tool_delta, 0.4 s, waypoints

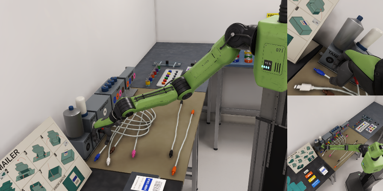R -237 789 1184, -12 99 2, -94 -12 31, 27, tips 15 26 124, 24 67 125, 6 68 125, -10 41 66. Base. Camera 1720, -3 43 90, 100 6 0

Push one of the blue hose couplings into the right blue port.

R517508528504503499498t500501500i499498499m500499499r500500499 B500500500
